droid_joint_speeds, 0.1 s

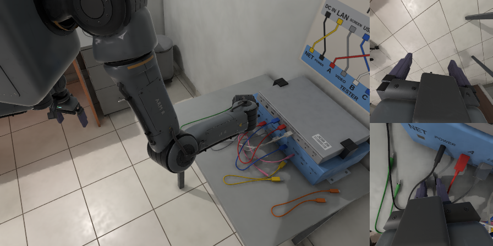R joints -14 15 36 82 -38 -50 27, 342 -555 800, 34 -13 -93, -37 -93 0, 27. L joints -23 12 -37 110 37 -82 2, 220 119 820, 0 0 -100, 0 -100 0, 94. Torso joints 577. Base. Camera -342 -443 1604, 63 12 -77, 19 -98 1

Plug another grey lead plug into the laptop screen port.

[0.01, 0.01, -0.02, -0.04, 0.04, 0.03, -0.03, 0.71, 0.00, 0.00, 0.00, 0.00, 0.00, 0.00, 0.00, 0.00, 0.000, 0.000, 0.000, 0.00]
